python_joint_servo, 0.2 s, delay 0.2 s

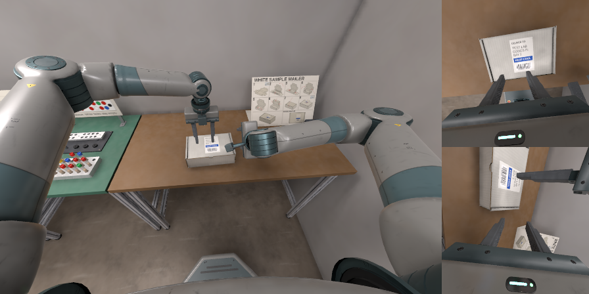R joints 80 38 -95 136 27 -92 5, 606 -127 180, 76 5 -64, 64 4 76, 60. L joints 99 17 -106 91 98 -77 75, 625 34 157, 0 0 -100, 6 -100 0, 60. Torso joints 796. Base. Head -4 47. Camera 136 -6 640, 67 -5 -74, -7 -100 0
right.servo_j([1.399, 0.662, -1.657, 2.371, 0.468, -1.610, 0.081])
right.gripper.move(0.060)
left.servo_j([1.730, 0.302, -1.846, 1.592, 1.713, -1.342, 1.310])
left.gripper.move(0.060)
torso.move(0.796)
base.move(0.000, 0.000, 0.000)
head.move(-0.070, 0.828)

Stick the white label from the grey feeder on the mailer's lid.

left.servo_j([1.774, 0.409, -1.826, 1.656, 1.738, -1.386, 1.266])
